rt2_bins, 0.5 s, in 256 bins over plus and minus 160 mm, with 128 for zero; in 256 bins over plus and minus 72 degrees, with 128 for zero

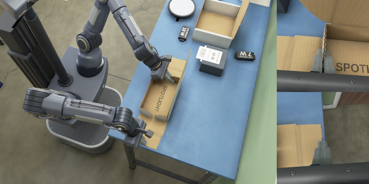R 545 -248 59, 36 0 -93, 1 -100 0, 0. L 560 106 21, 65 0 -76, 0 -100 0, 2. Base. Camera 676 -559 1197, -19 41 -89, 93 36 -3

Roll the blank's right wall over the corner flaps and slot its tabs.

0 128 124 97 128 128 128 255 128 128 128 128 128 128 255 128 128 128
